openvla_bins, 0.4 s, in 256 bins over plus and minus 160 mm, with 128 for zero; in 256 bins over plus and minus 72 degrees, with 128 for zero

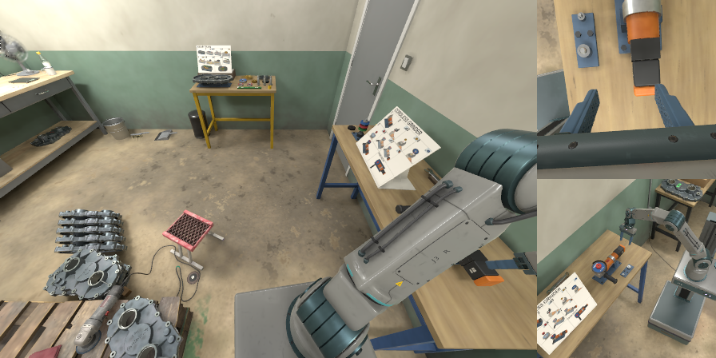R 654 236 500, 1 46 89, 100 0 -1, 66. Base. Camera 703, 0 -72 -70

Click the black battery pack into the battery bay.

done
